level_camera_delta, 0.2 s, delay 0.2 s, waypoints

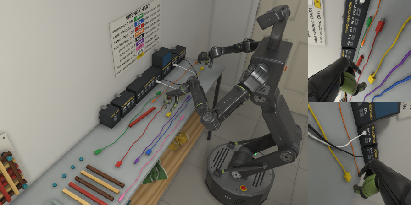R 377 1020 1788, 24 79 56, -92 1 38, 15, tips 15 25 124, 15 68 125, 6 43 74, -10 40 66, -21 39 60. L 79 1018 1232, -32 80 -51, 85 1 -53, 16, tips 15 -25 125, 15 -68 125, 6 -44 75, -10 -40 66, -21 -39 60. Base. Camera 1911, -1 62 78, 100 1 0

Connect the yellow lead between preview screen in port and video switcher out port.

R501508499499502500501t500500500i501500500m500500500r500500500l500500500 L500508493500498499499t500500500i500500500m500500500r500500500l500500500 B501501500
